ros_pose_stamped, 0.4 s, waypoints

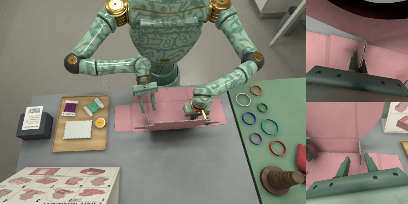R 509 -118 87, 84 12 -53, 22 -97 12, 43. L 544 101 22, 7 1 -100, 2 -100 -1, 2. Base. Camera 883 -135 911, -44 4 -89, 7 100 2
right_pose: {position: {x: 0.5091, y: -0.1181, z: 0.0866}, orientation: {x: -0.865, y: -0.124, z: -0.486, w: 0.001}}
right_gripper: {position: 0.0433}
left_pose: {position: {x: 0.5437, y: 0.1008, z: 0.0220}, orientation: {x: -0.999, y: -0.009, z: -0.035, w: 0.003}}
left_gripper: {position: 0.0025}
base: {forward: 0.0000, left: 0.0000, turn_left: 0.000}

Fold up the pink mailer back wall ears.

right_pose: {position: {x: 0.4760, y: -0.1043, z: 0.0973}, orientation: {x: -0.875, y: -0.251, z: -0.415, w: -0.001}}
right_gripper: {position: 0.0451}
left_pose: {position: {x: 0.5405, y: 0.1003, z: 0.0117}, orientation: {x: -0.995, y: -0.005, z: -0.092, w: 0.029}}
left_gripper: {position: 0.0004}
base: {forward: -0.0001, left: 0.0000, turn_left: 0.000}
